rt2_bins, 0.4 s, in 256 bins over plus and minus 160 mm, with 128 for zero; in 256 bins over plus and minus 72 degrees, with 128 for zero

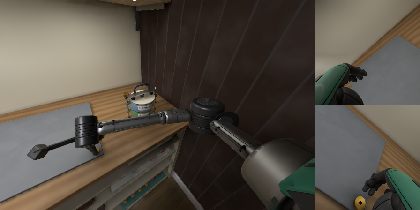R 472 88 48, 0 0 -100, 97 22 0, 37, tips 15 21 124, 24 73 125, 6 73 125, -10 41 66, -22 39 60. L 418 331 313, 0 0 -100, -98 -17 0, 96, tips 15 12 123, 21 -106 124, 4 -106 125, -13 -107 122, -28 -104 102. Base. Camera 150 -33 460, 74 -32 -59, -36 -93 5

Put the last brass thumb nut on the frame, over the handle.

0 128 128 115 128 128 128 156 128 128 128 128 128 128 128 128 128 128 128 128 128 128 128 128 128 128 128 128 128 0 128 128 128 128 128 128 128 128 128 128 128 128 128 128 128 128 128 128
